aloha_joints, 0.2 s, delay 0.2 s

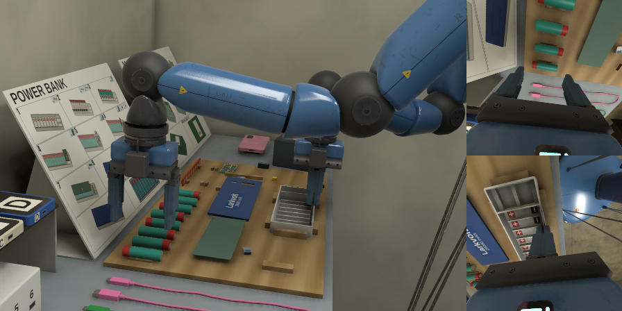R joints -36 -2 108 0 -106 -54, 355 -19 44, 0 0 -100, -100 1 0, 2. L joints 7 32 67 0 -100 83, 621 280 83, 0 0 -100, -100 1 0, 78. Torso joints 733. Base. Camera 359 1089 435, 14 -95 -28, -98 -17 7
[0.119, 0.562, 1.177, 0.002, -1.737, 1.446, 0.83, -0.620, -0.037, 1.893, 0.002, -1.856, -0.945, 0.02, 0.733, 0.000, 0.000, 0.000]

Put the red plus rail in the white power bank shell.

[0.119, 0.562, 1.178, 0.002, -1.737, 1.446, 0.83, -0.620, -0.038, 1.893, 0.002, -1.855, -0.945, 0.15, 0.733, 0.000, 0.000, 0.000]
